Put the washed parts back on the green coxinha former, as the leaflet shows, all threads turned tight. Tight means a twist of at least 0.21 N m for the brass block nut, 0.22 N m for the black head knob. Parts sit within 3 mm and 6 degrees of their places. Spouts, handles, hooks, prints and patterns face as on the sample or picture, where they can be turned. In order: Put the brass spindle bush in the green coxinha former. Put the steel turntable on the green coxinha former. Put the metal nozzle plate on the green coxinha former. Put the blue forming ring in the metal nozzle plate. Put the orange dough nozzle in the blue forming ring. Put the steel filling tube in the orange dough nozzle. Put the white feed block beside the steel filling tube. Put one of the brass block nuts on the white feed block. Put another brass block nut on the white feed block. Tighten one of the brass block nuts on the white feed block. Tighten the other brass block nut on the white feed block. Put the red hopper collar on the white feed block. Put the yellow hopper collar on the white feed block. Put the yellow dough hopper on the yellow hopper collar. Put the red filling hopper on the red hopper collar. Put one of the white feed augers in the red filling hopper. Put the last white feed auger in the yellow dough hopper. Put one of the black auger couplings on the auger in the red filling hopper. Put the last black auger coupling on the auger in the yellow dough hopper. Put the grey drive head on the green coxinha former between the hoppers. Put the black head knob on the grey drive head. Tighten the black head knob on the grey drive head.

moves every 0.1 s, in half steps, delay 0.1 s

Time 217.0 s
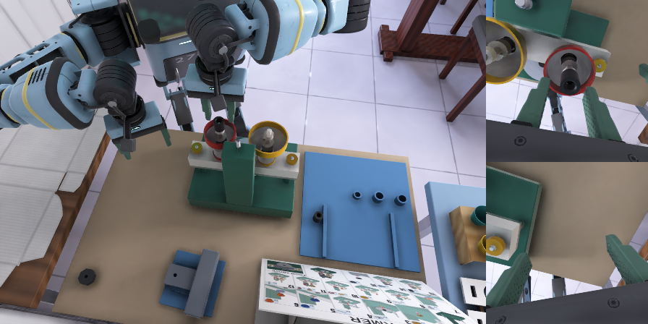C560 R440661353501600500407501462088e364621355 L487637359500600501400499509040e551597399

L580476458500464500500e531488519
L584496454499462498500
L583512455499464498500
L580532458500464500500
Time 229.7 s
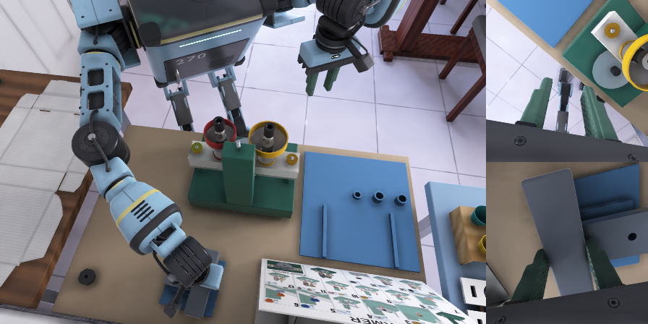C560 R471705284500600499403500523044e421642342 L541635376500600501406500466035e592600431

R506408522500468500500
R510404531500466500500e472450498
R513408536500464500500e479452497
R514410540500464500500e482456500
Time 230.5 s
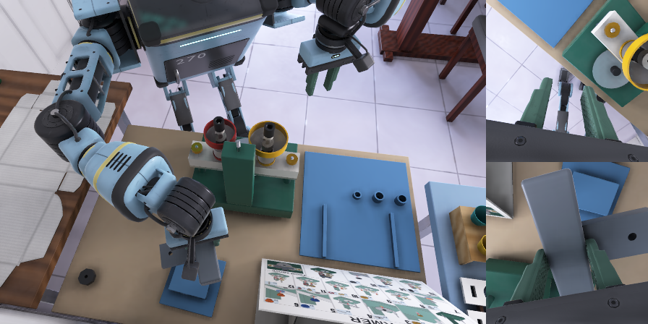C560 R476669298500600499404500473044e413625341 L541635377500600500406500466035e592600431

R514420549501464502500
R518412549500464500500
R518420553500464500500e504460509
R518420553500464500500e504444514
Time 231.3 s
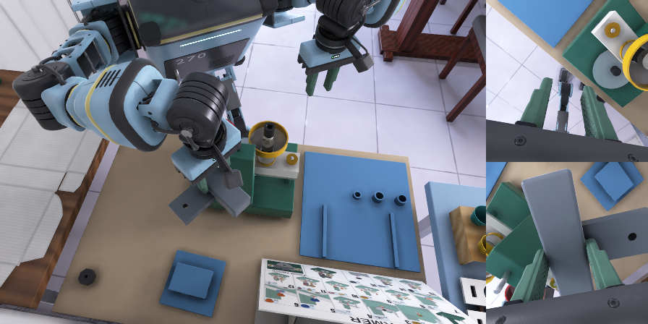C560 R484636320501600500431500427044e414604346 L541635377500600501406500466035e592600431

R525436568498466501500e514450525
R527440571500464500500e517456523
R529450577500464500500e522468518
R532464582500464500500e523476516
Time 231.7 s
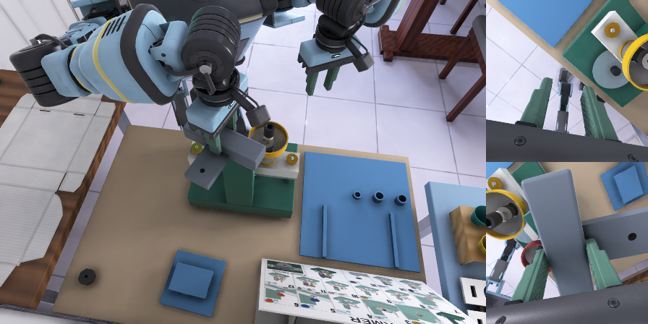C560 R489623335500600499453500412044e418595350 L541635377500600501406500466035e592600431

R532482582500466500500e523486511
R530498579500468500500e524492509
R527514567500470500500e520502504
R519524546500476500500e513508499
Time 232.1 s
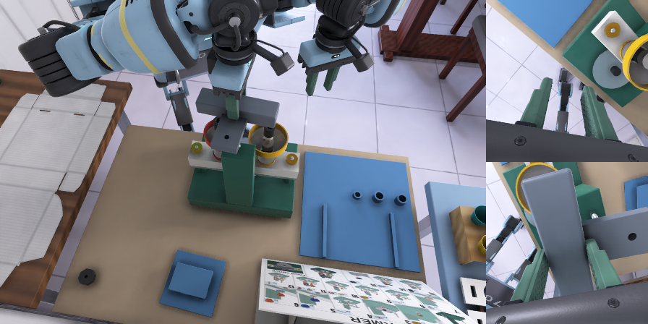C560 R496621352501600499476500403044e423591353 L541635377500600501406500466035e592600431

R510522526500484500500e507508497
R504510509
R501500502
hold
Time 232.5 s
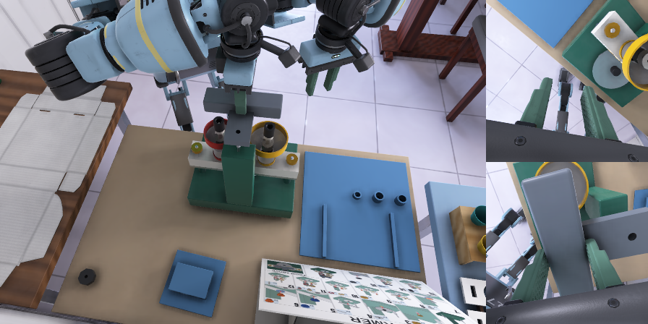C560 R498625357501600500486500401044e425593353 L541635377500600501406500466035e592600431

hold
R500500500
R499504498
R498506496499502498500
R499508498
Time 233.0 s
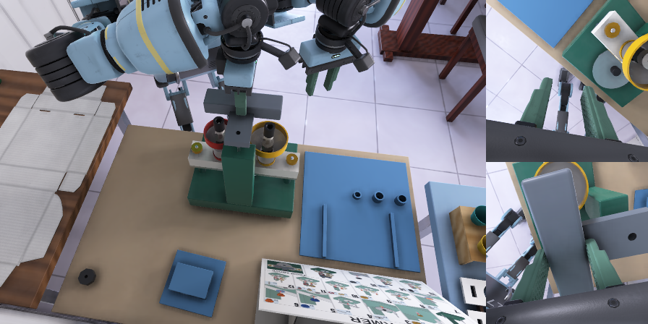C560 R498626357501600500486500401044e425593352 L541635377500600501406500466035e592600431

R500508500
R500508500
R500508500
R500508500
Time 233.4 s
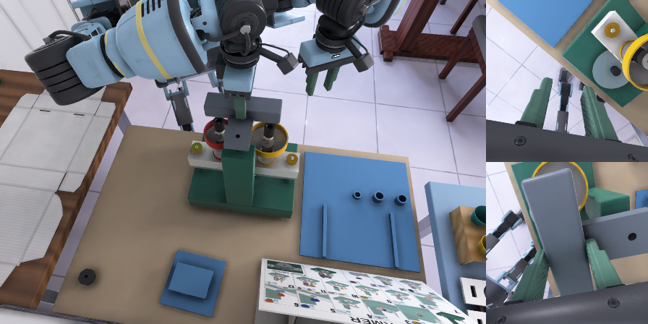C560 R498628357501600500485500401044e424595351 L541635377500600501406500466035e592600431

R498506501
R498506501
R500508500
R500508500
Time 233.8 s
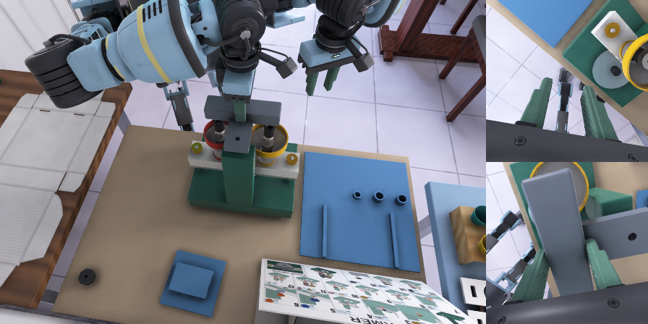C560 R498630357502600499485500401044e423596351 L541635377500600501406500466035e592600431

R500508500
R500508500
R500508500
R500508500
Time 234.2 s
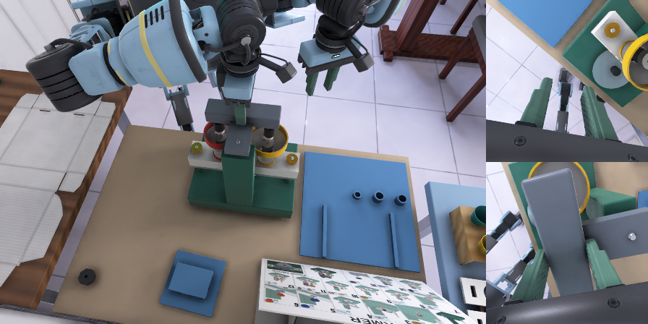C560 R498633357502600500485500401044e423597350 L541635377500600501406500466035e592600431

R500508500
R500508500
R500508500
R500508500
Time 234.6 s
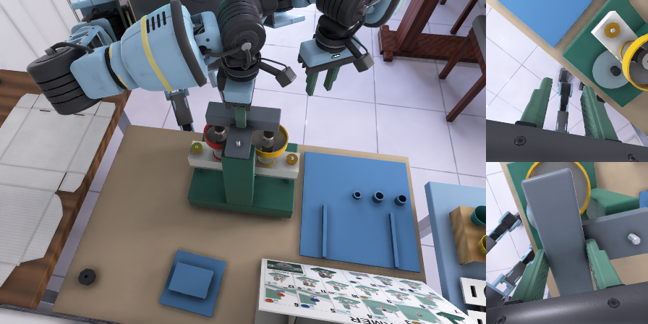C560 R498635357502600499485500401044e423598349 L541635377500600501406500466035e592600431

R500508500
R500508500
R500496500
hold
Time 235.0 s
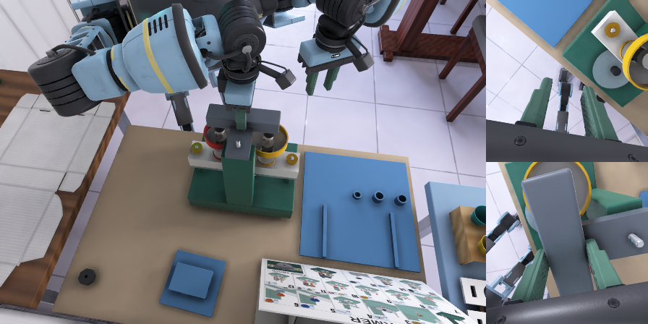C560 R498637357501600499485499401044e423599349 L541635377500600501406500466035e592600431

hold
hold
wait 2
R500500500500500500510
hold
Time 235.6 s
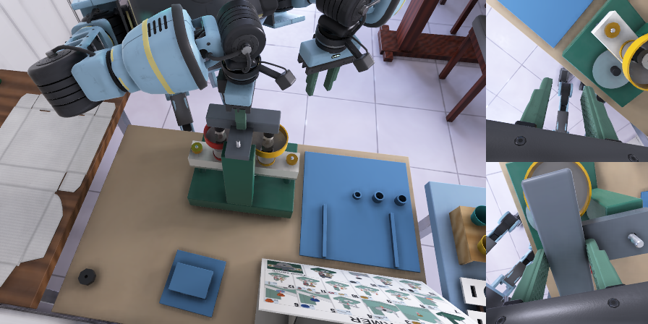C560 R498637357502600500485500401044e423599349 L541635377500600501406500466035e592600431

hold
hold
R500500500
R498482501
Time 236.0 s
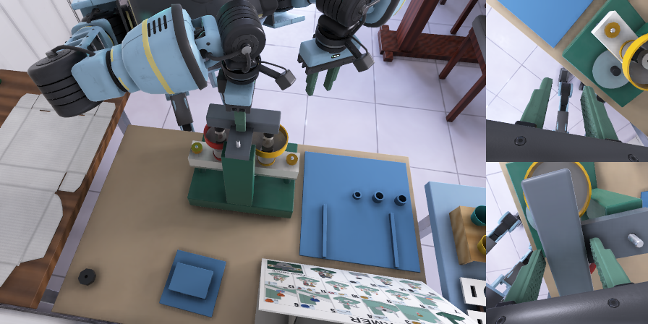C560 R498637357502600500485500401054e423599349 L541635377500600501406500466035e592600431

R498460501
R477454484500504500500
R448462465500510500500
R424478447500514500500e431496495
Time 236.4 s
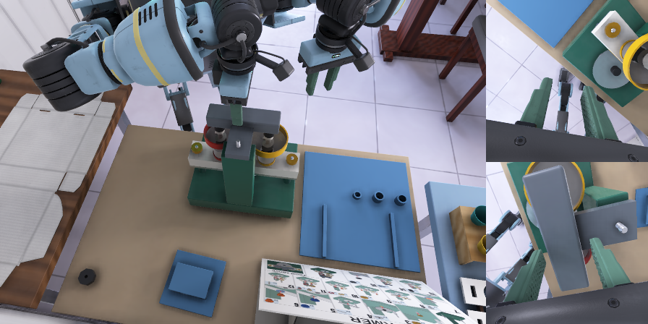C560 R495629355501600500483500401054e422597350 L541635377500600500406500466035e592600431

R415494441500516500500e424504494
R412510440501516502500e420516493
R413520441501516502500
R414530443498516501500
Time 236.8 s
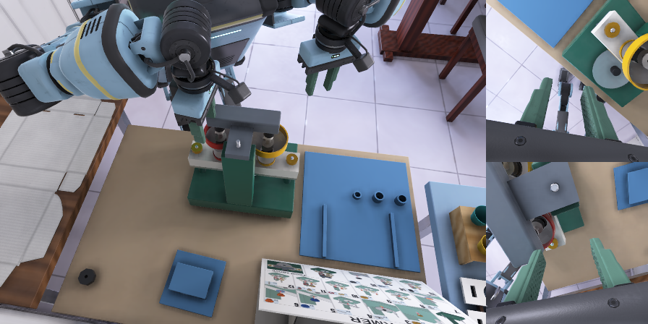C560 R477629342501600500472500404054e406598348 L541635377500600501406500466035e592600431

R416536444498516501500
R418544448500516500500
R421550449500516500500e431530508
R423556450500516500500
